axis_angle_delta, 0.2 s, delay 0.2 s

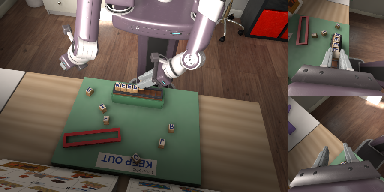R 363 -325 183, -40 -52 -75, -79 61 0, 48. L 385 -43 148, -1 -73 -68, -100 1 0, 25. Base. Camera 899 -1 765, -59 -3 -81, -13 99 5

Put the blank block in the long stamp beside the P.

right position: 0.0 0.0 0.0
left position: -0.1 0.0 -0.8; gripper: 2.1
base: 0.0 0.0 0.0
